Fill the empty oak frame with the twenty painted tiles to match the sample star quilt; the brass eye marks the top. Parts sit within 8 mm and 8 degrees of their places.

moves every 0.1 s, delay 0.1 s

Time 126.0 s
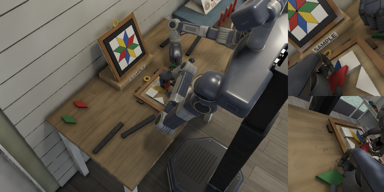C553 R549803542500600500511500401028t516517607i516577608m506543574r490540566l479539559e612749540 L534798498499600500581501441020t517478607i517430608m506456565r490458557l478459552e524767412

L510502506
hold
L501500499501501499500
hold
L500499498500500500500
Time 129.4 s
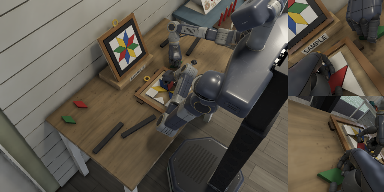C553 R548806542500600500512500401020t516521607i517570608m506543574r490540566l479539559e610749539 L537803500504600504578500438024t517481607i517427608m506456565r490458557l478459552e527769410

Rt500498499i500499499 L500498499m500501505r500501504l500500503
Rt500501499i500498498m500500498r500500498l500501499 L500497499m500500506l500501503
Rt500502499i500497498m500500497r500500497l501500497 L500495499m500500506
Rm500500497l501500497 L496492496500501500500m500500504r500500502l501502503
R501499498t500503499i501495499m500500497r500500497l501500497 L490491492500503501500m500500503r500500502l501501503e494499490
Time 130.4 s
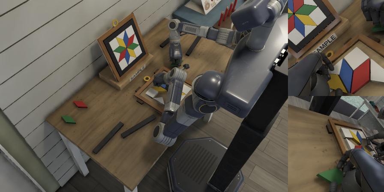C553 R550799538500600501512501401020t517522607i517570608m506544566r491540559l479539554e613749539 L517798486503600503564501424029t516484607i516423608m506456574r490459565l479461559e520765391

R512483470e520499503 L454499467500513501500r500501501e480475453
R517489460e525499503 L453499466499513501500e480470455
R521495452m500501499r499502499l500501499e526501500 L453500467499514501500e480465459
R522499448e524509492 L453500468500514501500e481461464
R522500447 L454499467500513500500
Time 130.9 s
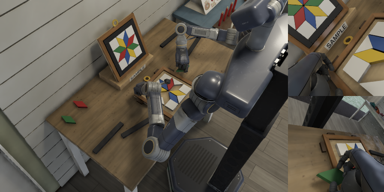C553 R559795517500600501512501401020t517522607i517570608m506544564r490542557l478541552e627751539 L494798470501600502544501410029t516484607i516423608m506456574r490460566l479461560e510748367

R521500448499499500500 L454499467499513500500
R521500448 L454499468500514501500
R522500449e515515480 L454499468500514501500
R523500449e514512481 L454500468500513500500
R522501449e512511482 L454501469500514500500
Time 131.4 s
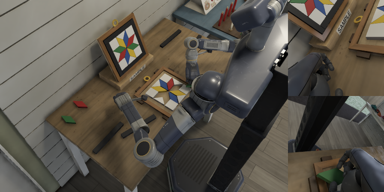C553 R571795488500600501513501401020t517522607i517570608m506545564r490542557l478541552e636760527 L467798452501600501521501402029t516484607i516423608m506456574r490460566l479461560e504730357

R522502449 L456502470500514501500
R519502455 L461503473500513501500
R516502462 L467504477499511501500
R513503473 L477504483499508501500
R509502484 L486503490500505501500
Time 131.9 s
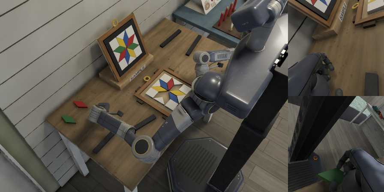C553 R580797466500600501513501401020t517522607i517570608m506545564r490542557l478541552e640763522 L447800437500600500499500400029t516484607i516423608m506456574r490460566l479461560e501733363

R505500492 L494501495
hold
L502499500499500500500
hold
hold
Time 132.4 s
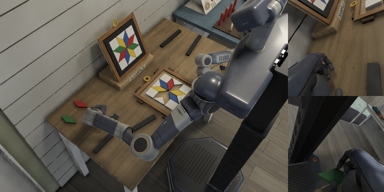C553 R581797464500600500513500401020t517522607i517570608m506545564r490542557l478541552e640763522 L445800436500600500497500400029t516484607i516423608m506456574r490460566l479461560e500733364

L501499500
R502501501
R502501502 L502499501
hold
hold
hold
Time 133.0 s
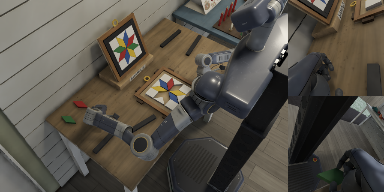C553 R581797464500600500513500401020t517522607i517570608m506545564r490542557l478541552e641763522 L445800437500600500497500400029t516484607i516423608m506456574r490460566l479461560e500733364

B502500500
B509500500
B521500500
B533500500
B542500501
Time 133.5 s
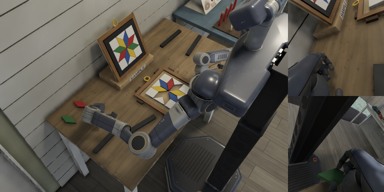C553 R575797469500600501513501401020t517522607i517570608m506545564r490542557l478541552e634763527 L440800441499600500497500400029t516484607i516423608m506456574r490460566l479461560e494733369

B548500501
B552500501
B551500501
L502498499 B548500500
B542500500
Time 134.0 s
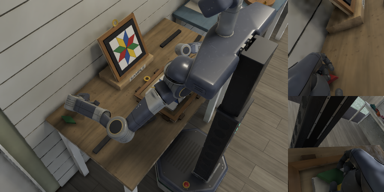C553 R553797486500600500513500401020t517522607i517570608m506545564r490542557l478541552e612763544 L417801458500600500498500400029t516484607i516423608m506456574r490460566l479461560e472733386

B533500501
B522500501
B510500500
hold
hold
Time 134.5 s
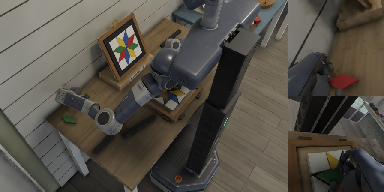C553 R545797493500600500513500401020t517522607i517570608m506545564r490542557l478541552e604763551 L409800464500600500498500400029t516484607i516423608m506456574r490460566l479461560e465733391

hold
hold
hold
hold
hold
